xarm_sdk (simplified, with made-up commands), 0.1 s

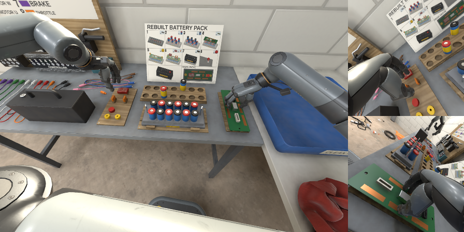R 589 -215 42, 0 0 -100, -9 100 0, 42, tips 17 17 124, 26 76 125, 6 76 124, -13 40 66. L 513 325 163, -1 0 -100, -100 -9 1, 37, tips 17 -20 124, 26 -74 125, 6 -74 124, -13 -40 66. Base. Head 9 52. Camera 125 12 495, 61 10 -78, 16 -99 0
right.set_servo_cartesian([589.4, -215.1, 41.5, 180.0, -0.1, -175.1])
right.set_gripper_position(373)
right.move_thumb(16.7, 17.4, 123.5)
right.move_index(26.2, 76.0, 124.6)
right.move_middle(5.6, 76.1, 124.5)
right.move_ring(-13.1, 40.4, 66.4)
left.set_servo_cartesian([512.9, 324.9, 163.5, 179.5, -0.1, -84.6])
left.set_gripper_position(328)
left.move_thumb(16.8, -20.1, 123.6)
left.move_index(26.0, -73.8, 124.8)
left.move_middle(5.6, -73.5, 124.3)
left.move_ring(-13.1, -40.0, 66.3)
base.move(0.0, 0.0, 0.0)
head.move(9.1, 51.6)

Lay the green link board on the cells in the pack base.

right.set_servo_cartesian([589.3, -214.9, 42.3, 180.0, 0.0, -175.1])
right.set_gripper_position(354)
right.move_thumb(16.7, 19.4, 123.5)
right.move_index(26.1, 74.1, 124.5)
right.move_middle(5.6, 74.1, 124.5)
right.move_ring(-13.2, 40.4, 66.5)
left.set_servo_cartesian([512.7, 325.1, 163.6, 179.5, -0.1, -84.6])
left.set_gripper_position(333)
left.move_thumb(17.0, -20.2, 123.6)
left.move_index(25.5, -73.9, 124.7)
left.move_middle(5.6, -73.6, 124.2)
left.move_ring(-13.3, -40.1, 65.7)
